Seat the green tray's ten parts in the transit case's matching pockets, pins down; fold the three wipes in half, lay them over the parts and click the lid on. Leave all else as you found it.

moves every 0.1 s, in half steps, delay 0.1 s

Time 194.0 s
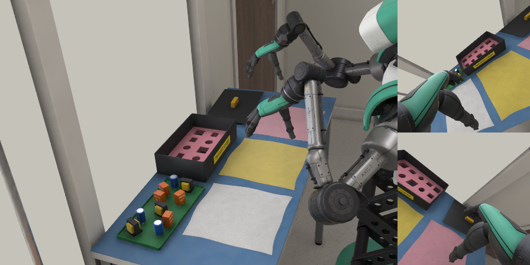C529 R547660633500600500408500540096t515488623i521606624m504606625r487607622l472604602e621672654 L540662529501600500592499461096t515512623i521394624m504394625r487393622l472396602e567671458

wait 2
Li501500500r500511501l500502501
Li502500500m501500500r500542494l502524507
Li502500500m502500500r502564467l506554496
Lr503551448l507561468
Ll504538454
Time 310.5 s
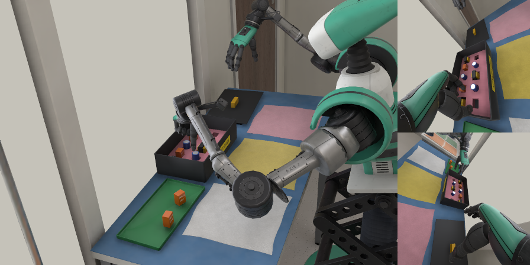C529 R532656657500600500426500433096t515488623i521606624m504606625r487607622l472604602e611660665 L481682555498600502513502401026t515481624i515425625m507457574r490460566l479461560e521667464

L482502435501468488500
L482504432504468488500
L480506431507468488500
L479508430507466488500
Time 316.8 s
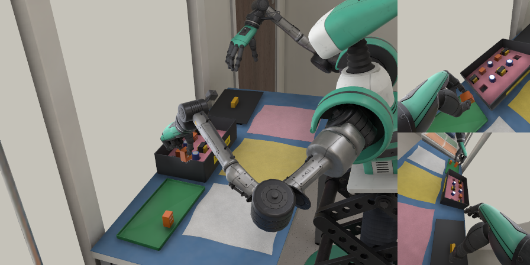C529 R532656657500600500426500433096t515488623i521606624m504606625r487607622l472604602e611660665 L477677541515597518578499438008t515470624i515439625m507455563r490458556l478459551e530662448

L535498595502488501500
L535498595502488501500
L533498597500490500500
L533498597499490502500e468504584
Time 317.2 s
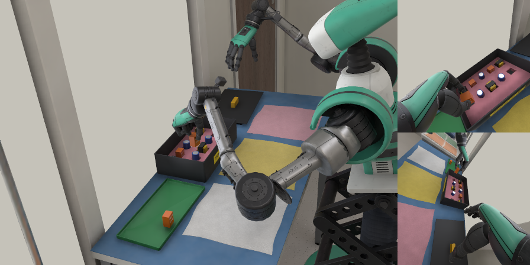C529 R532656657500600500426500433096t515488623i521606624m504606625r487607622l472604602e611660665 L483677561513597519583500444008t515470624i515439625m507455563r490458556l478459551e522666462

L533500597500488503500e472500585
L533500597502488501500e478500587
L535500595500490500500
L535498595500490500500
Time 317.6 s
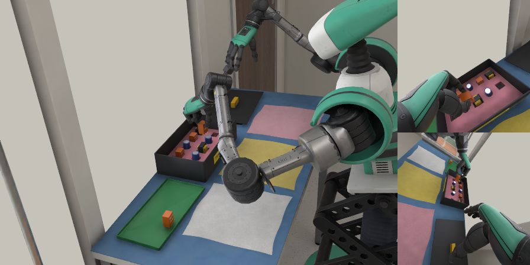C529 R532656657500600500426500433096t515488623i521606624m504606625r487607622l472604602e611660665 L490677581512597520587500451008t515470624i515439625m507455563r490458556l478459551e516667480

L533500594502490501500
L531502593502490501500
L527510579502490501500
L522526563
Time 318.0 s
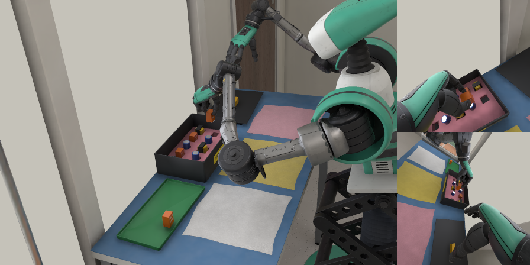C529 R532656657500600500426500433096t515488623i521606624m504606625r487607622l472604602e611660665 L497677601510597520590499457008t515470624i515439625m507455563r490458556l478459551e515666500

L512540543502496501500e508508529
L506550522
L499552507
L499550502500500500500
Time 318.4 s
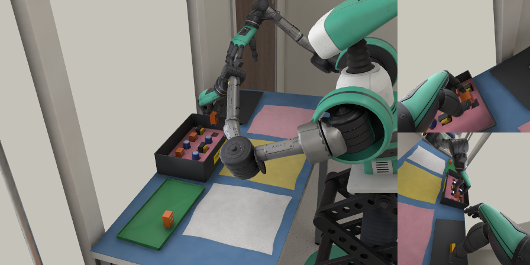C529 R532656657500600500426500433096t515488623i521606624m504606625r487607622l472604602e611660665 L499686608509597521592500460008t515470624i515439625m507455563r490458556l478459551e517668508

L499538502
L500526500
L500514500
hold
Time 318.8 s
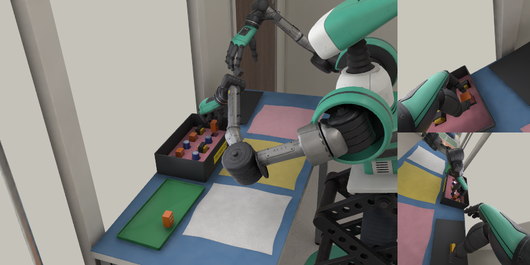C529 R532656657500600500426500433096t515488623i521606624m504606625r487607622l472604602e611660665 L499693609509597521592500460008t515470624i515439625m507455563r490458556l478459551e518671507

Lt502486496r500499500
hold
hold
L500502500
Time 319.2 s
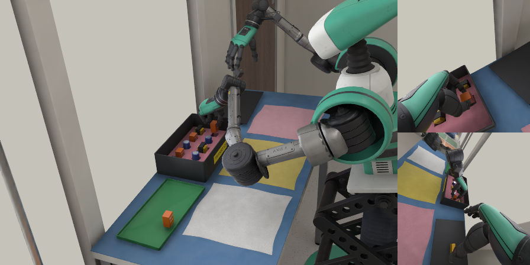C529 R532656657500600500426500433096t515488623i521606624m504606625r487607622l472604602e611660665 L499694609509597521592500460008t515470624i515439625m507455563r490457556l478459551e518672506

L500506500504500501500
L501510498
L500510497
L498508499502500501500
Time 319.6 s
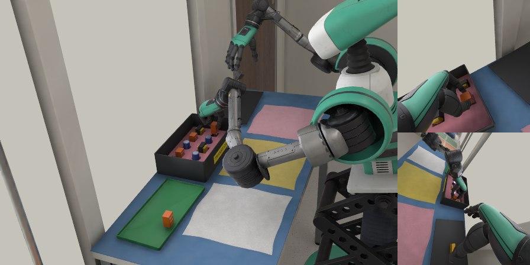C529 R532656657500600500426500433096t515488623i521606624m504606625r487607622l472604602e611660665 L499695609509597523592501460008t515470624i515439625m507455563r490457556l478459551e519673505

L500510500
L502510501
L500510500
L500510500
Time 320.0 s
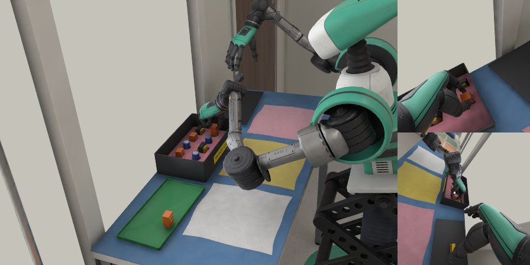C529 R532656657500600500426500433096t515488623i521606624m504606625r487607622l472604602e611660665 L499697609508597523592502460008t515470624i515439625m507455563r490457556l478459551e519674505

L500510500
L500510500
L501508498
L501510498
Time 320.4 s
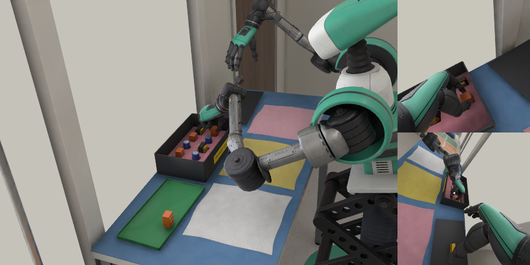C529 R532656657500600500426500433096t515488623i521606624m504606625r487607622l472604602e611660665 L499700609509597523592501460008t515470624i515439625m507455563r490457556l478459551e519675505

L500510500
L500508500
L500504500
hold
L500500500
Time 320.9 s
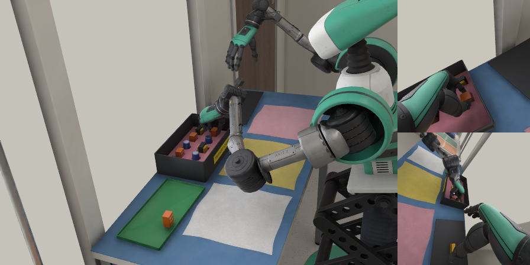C529 R532656657500600500426500433096t515488623i521606624m504606625r487607622l472604602e611660665 L499701609508597523592502460008t515470624i515439625m507455563r490457556l478459551e520676504

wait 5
Li502514495
Lt501493498i501507498
Lt500501500i500499500
hold
Lt500502500i500499500
Lt500502500i500498500
Lt500503500i500497500
Lt500507500i500491500m500499503r500502504l500501503
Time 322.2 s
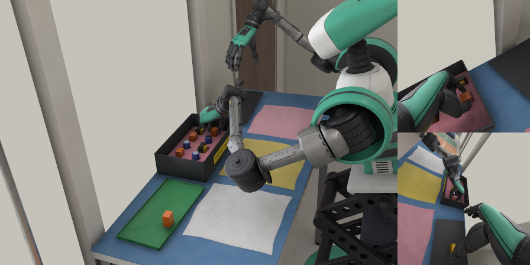C529 R532656657500600500426500433096t515488623i521606624m504606625r487607622l472604602e611660665 L499701609508597523592502460012t515473624i515437626m507455563r490457556l478459551e520676504

L501498498t500505500m500500505r500501504
Lt500503500i500495500m499500506r500503504l501502504
Lm499500506r500501505l501501504
Lm499501505r500501505l501501504
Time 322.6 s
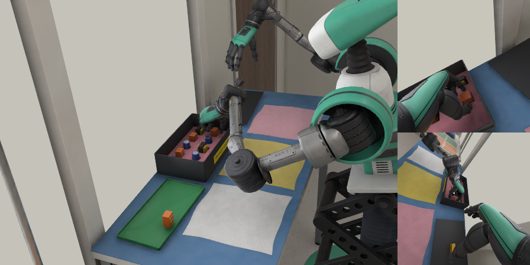C529 R532656657500600500426500433096t515488623i521606624m504606625r487607622l472604602e611660665 L499701609508597523592502460021t515478624i515429626m506455569r490460561l478460555e520676504

Lm500500502r500500504l500500504
Lm500500502l500500502
Lm500500502r500500501
Lr500500501
hold
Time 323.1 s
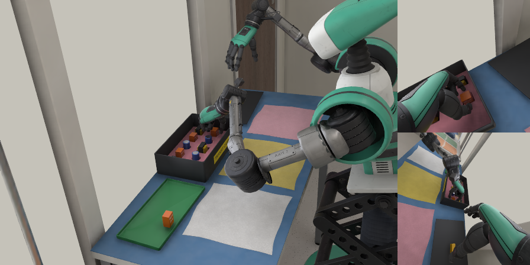C529 R532656657500600500426500433096t515488623i521606624m504606625r487607622l472604602e611660665 L499701609508597523592502460021t515478624i515429626m506456573r490460566l479461559e520676504

Lm500501501
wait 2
L500494500
L500486500
L500468500
L500448500
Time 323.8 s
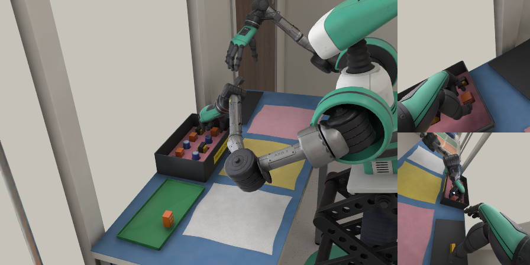C529 R532656657500600500426500433096t515488623i521606624m504606625r487607622l472604602e611660665 L499699609509597523592501460020t515478624i515429626m506457574r490460566l479461559e520675504

L499434494499500502500
L497432488497500500500
L490444467493500502500
L483462444489500504500
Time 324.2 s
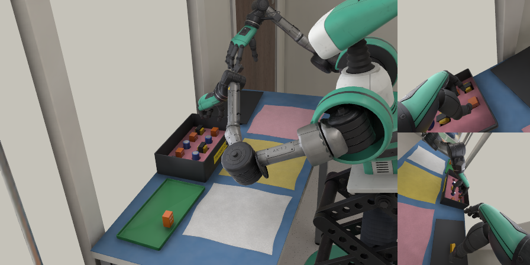C529 R532656657500600500426500433096t515488623i521606624m504606625r487607622l472604602e611660665 L498687607508597522592502460020t515478624i515429626m506457574r490460566l479461559e518671506

L474478419486498505500e485480448
L471490407484498505500e488482435
L468494401481498505500
L468496399479498507500
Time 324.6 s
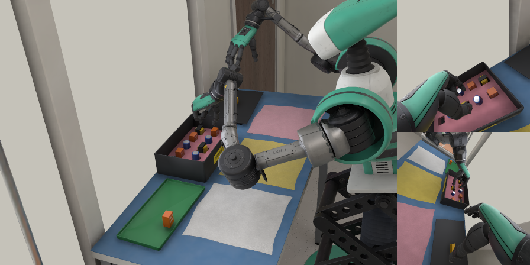C529 R532656657500600500426500433096t515488623i521606624m504606625r487607622l472604602e611660665 L493683590504599512592501461020t515478624i515429626m506457574r490460566l479461559e515667496

L468496399479498507500
L468498399481500505500
L466498397481500505500
L466496397479498507500e512480426
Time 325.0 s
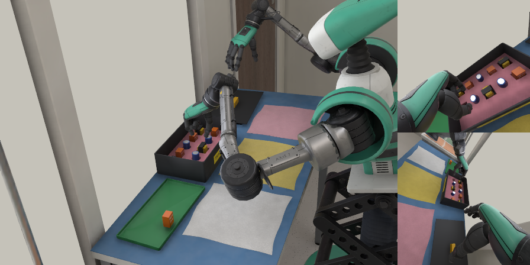C529 R532656657500600500426500433096t515488623i521606624m504606625r487607622l472604602e611660665 L486682568499600499592500461020t515478624i515429626m506457574r490460566l479461559e515665482

L468496399479498507500e515476428
L469496400482498506500
L469500400482498506500
L468502399484498505500
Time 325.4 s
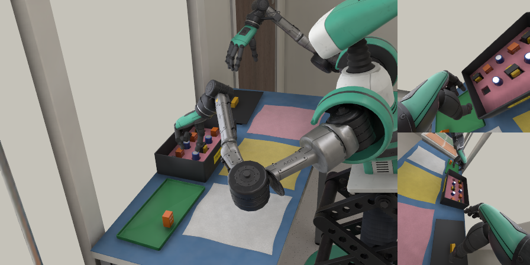C529 R532656657500600500426500433096t515488623i521606624m504606625r487607622l472604602e612660665 L479681547494599486593500462020t515478624i515429626m506457574r490460566l479461559e519661466

L469504397486498505500
L472506397486498505500
L473508395488498503500
L472508397489498504500
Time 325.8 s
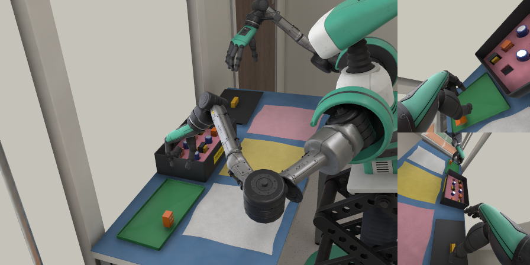C529 R532656657500600500426500433096t515488623i521606624m504606625r487607622l472604602e612660665 L472682525490596475593500463020t515478624i515429626m506457574r490460566l479461559e526658452

L472508397489498504500
L473510398489498504500
L476514408490498503500
L480520421492498504500
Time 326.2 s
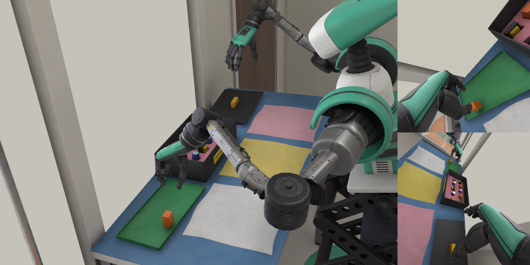C529 R532656657500600500426500433096t515488623i521606624m504606625r487607622l472604602e612660665 L466684504488594468593500464020t515478624i515429626m506457574r490460566l479461559e536652439

L485528445
L492538471
L497534490499500502500
L500524497
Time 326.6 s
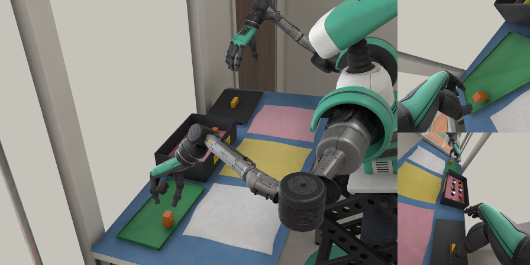C529 R532656657500600500426500433096t515488623i521606624m504606625r487607622l472604602e612660665 L463691494487593465594500465020t515478624i515429626m506457574r490460566l479461559e543648433

L500512500
hold
hold
L500500500
L500504500
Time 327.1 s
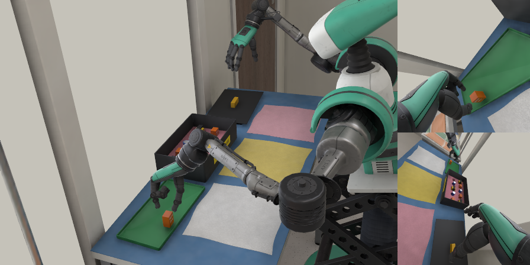C529 R532656657500600500426500433096t515488623i521606624m504606625r487607622l472604602e612660665 L463693493487593465594500465020t515478624i515429626m506457574r490460566l479461559e543648433

L502508501
L502518501
L502526501
L503532500500502497500
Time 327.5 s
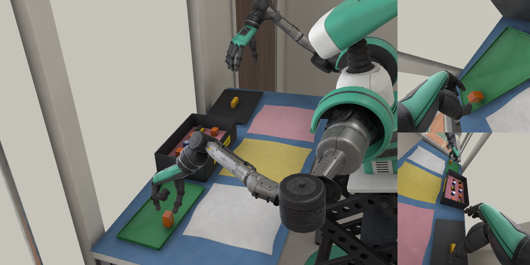C529 R532656657500600500426500433096t515488623i521606624m504606625r487607622l472604602e612660665 L463696494487593465594500465020t515478624i515429626m506457574r490460566l479461559e543649433

L504530501
L502522501
L502514501
hold
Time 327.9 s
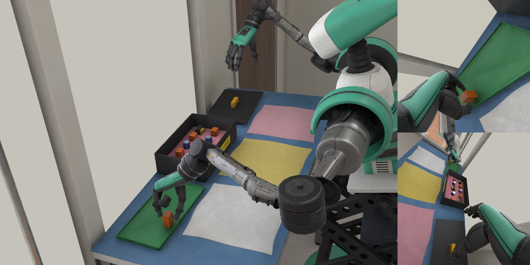C529 R532656657500600500426500433096t515488623i521606624m504606625r487607622l472604602e612660665 L464702494487593465593499464020t515478624i515429626m506457574r490460566l479461559e543650433

hold
hold
Lt500496500i500506499
hold
Lt500496500i500505500
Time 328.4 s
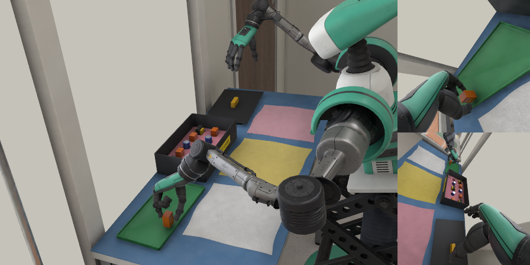C529 R532656657500600500426500433096t515488623i521606624m504606625r487607622l472604602e612660665 L464702494487593465593499464017t515476624i516431625m506457574r490460566l479461559e543650433

Lt500496500i500503500
Li500503500
Lt500497500i500504500
Lt500496500i500504500
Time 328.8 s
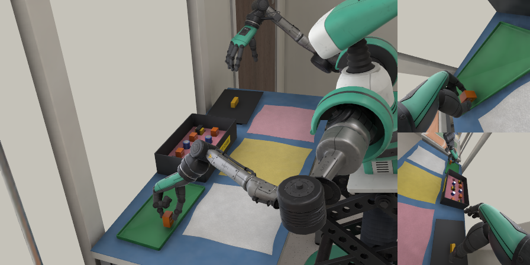C529 R532656657500600500426500433096t515488623i521606624m504606625r487607622l472604602e612660665 L464702494487593465593499464011t515472624i516436625m506457574r490460566l479461559e543650433

Li500504500
Lt499500500i500501500
Lt500495498i500506498m500500499r500500499
Lt501489497i502511496m500500497r500500497l501500497
Lt502486496i502513495
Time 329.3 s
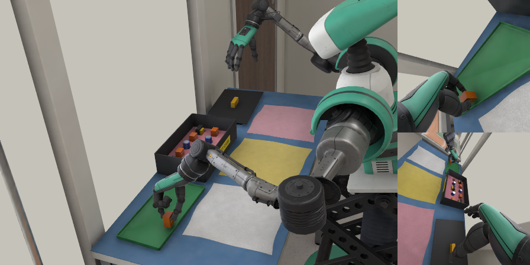C529 R532656657500600500426500433096t515488623i521606624m504606625r487607622l472604602e612660665 L464702494487593465593499464009t515471624i516438626m506457574r490460566l479461559e543650433

Lt501487496i502512496m500500497r500500497
Lt501486496m500500497r500500497l501500498
Lm500500497l500500498
Lm500500497r500500497l500500498
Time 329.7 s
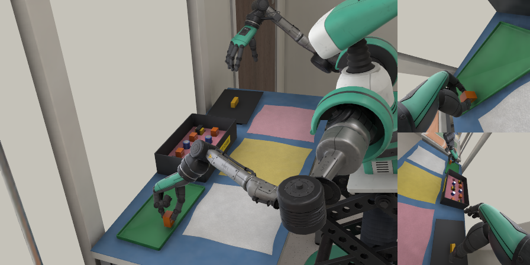C529 R532656657500600500426500433096t515488623i521606624m504606625r487607622l472604602e612660665 L464702494487593465593499464007t515470624i516439625m506457570r490460562l479461556e543650433

Li502512496m500500497r500500497l500500498
L500496500
L500490500m500500497r500499498l500499498
L500476500
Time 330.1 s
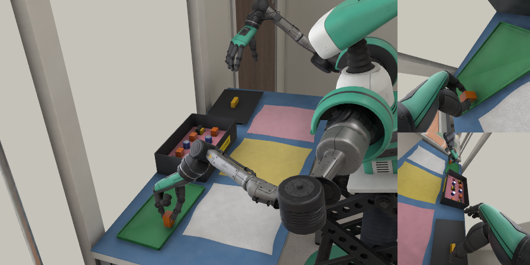C529 R532656657500600500426500433096t515488623i521606624m504606625r487607622l472604602e612660665 L464702494487593465593499464007t515470624i516439625m506457567r490460559l479461553e543650433

L501460498
L502446504t502487496m500499498r500499499l500499499
L503440512
L507444531
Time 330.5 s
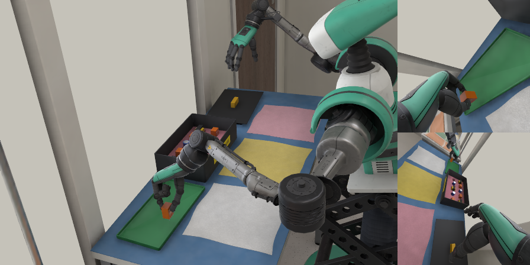C529 R532656657500600500426500433096t515488623i521606624m504606625r487607622l472604602e612660665 L464693494487593465593499464007t515470624i516439625m506456564r490459557l478459552e543649433

L511454551500502500500m500499499r499499499l500499499e466510527
L515464575
L517468589499502502500
L517472595499502502500r500499499
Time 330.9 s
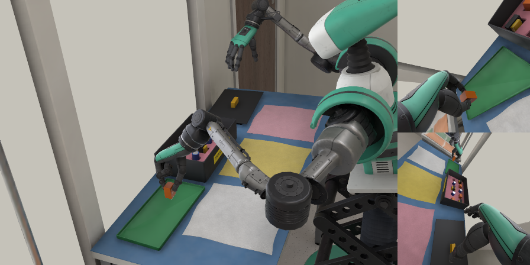C529 R532656657500600500426500433096t515488623i521606624m504606625r487607622l472604602e611660665 L466684506487593465593500463008t516470624i516439625m506455563r490458556l478458551e537651438

L519472596
L519474596500504500500
L521478597e450510577
L521482597
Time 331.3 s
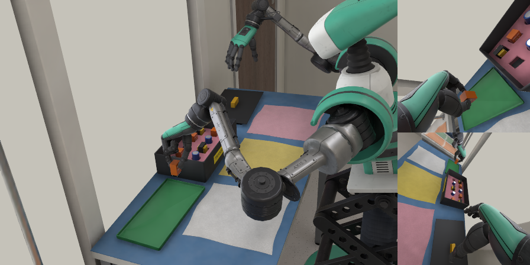C529 R532656657500600500426500433096t515488623i521606624m504606625r487607622l472604602e611660665 L470679526486593465592500461008t516470624i516439625m506455563r490457556l478458551e525657453

L522488598500502503500
L522496596
L523502591500502500500
L520514579500502500500
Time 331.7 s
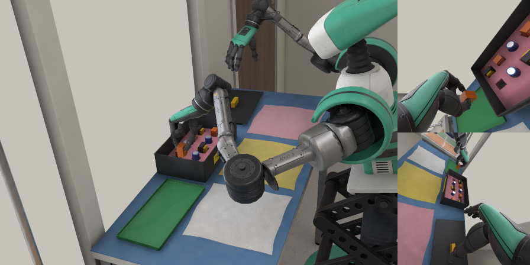C529 R532656657500600500426500433096t515488623i521606624m504606625r487607622l472604602e611660665 L474677546485593465592500461008t516470624i516439625m506455563r490457556l478458551e516659471

L514528559
L509544537
L504552518
L501552508e505516496
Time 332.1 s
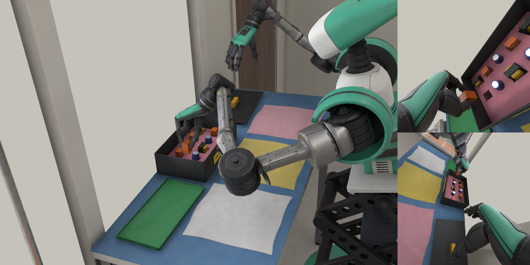C529 R532656657500600500426500433096t515488623i521606624m504606625r487607622l472604602e611660665 L477684557485592465592500460008t516470624i516439625m506455563r490457556l478458551e514662482

L499548502e505512491
L499538502
L500526500
L500512500
